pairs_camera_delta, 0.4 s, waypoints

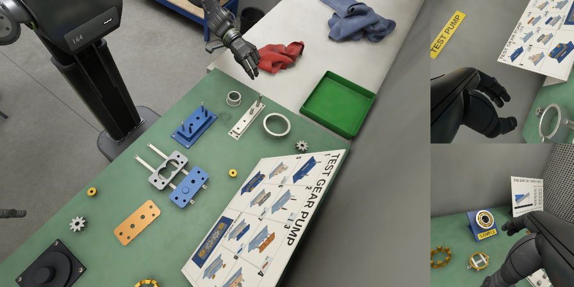R -363 168 370, 42 58 70, -7 79 -61, 81, tips 13 -11 103, 20 89 104, 5 90 105, -8 34 56, -18 33 50. L 121 -228 720, 53 71 46, -22 -42 88, 22, tips 13 -22 104, 20 -57 105, 6 -57 105, -8 -34 55, -18 -33 50. Base. Camera 690, 4 -47 -88

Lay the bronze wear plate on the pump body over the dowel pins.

R: position x=+61 y=+37 z=+124 rotation rx=+5.9 ry=-27.0 rz=-14.1 thumb thumb_x=+0 thumb_y=+0 thumb_z=+0 index index_x=+0 index_y=+0 index_z=+0 middle middle_x=+0 middle_y=+0 middle_z=+0 ring ring_x=+0 ring_y=+0 ring_z=+0 little little_x=+0 little_y=+0 little_z=+0 | L: position x=+1 y=+0 z=+0 rotation rx=+0.0 ry=-0.1 rz=+0.0 grip=-1 thumb thumb_x=+0 thumb_y=+0 thumb_z=+0 index index_x=+0 index_y=+0 index_z=-1 ring ring_x=+0 ring_y=+0 ring_z=+0 little little_x=+0 little_y=+0 little_z=+0 | base forward=+0 left=+0 turn_left=+0.0
